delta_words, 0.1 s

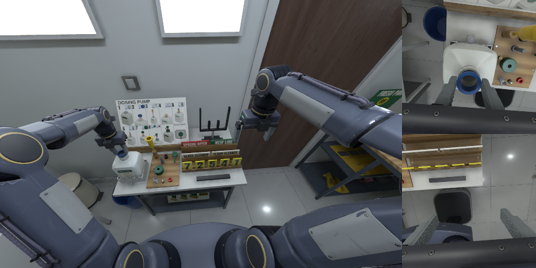R 191 373 347, 0 100 0, 99 0 11, 110. L -402 539 411, 0 100 0, 99 0 11, 43. Base. Camera 1553, 0 71 70, 100 0 0

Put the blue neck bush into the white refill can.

R right 0 tipaway 0 L down 5 close 5 B500500500
